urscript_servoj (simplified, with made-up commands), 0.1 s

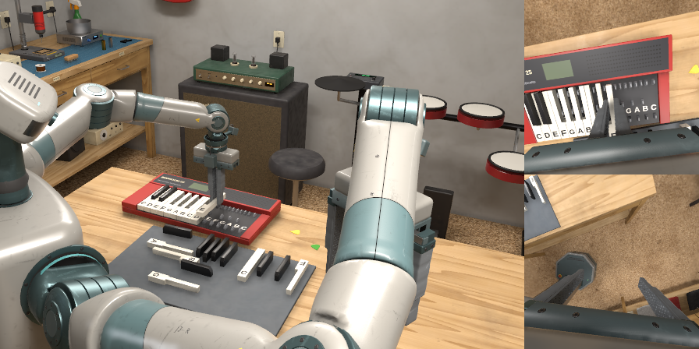R joints 165 72 -128 110 -58 115 -142, 387 -480 1272, 0 0 -100, 0 -100 0, 128. L joints 98 41 -111 69 -78 77 51, 727 385 932, -1 -1 -100, 44 -90 0, 11. Torso joints 709. Base. Camera -163 -900 1776, 57 69 -44, 78 -63 2
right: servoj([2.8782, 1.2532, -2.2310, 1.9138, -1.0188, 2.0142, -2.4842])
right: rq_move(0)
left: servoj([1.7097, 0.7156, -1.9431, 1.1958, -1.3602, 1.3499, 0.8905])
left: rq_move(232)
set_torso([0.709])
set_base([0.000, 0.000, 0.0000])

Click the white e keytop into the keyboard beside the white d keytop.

left: servoj([1.6985, 0.7094, -1.9447, 1.1865, -1.3700, 1.3371, 0.8912])
left: rq_move(254)
set_base([0.000, 0.000, 0.0002])
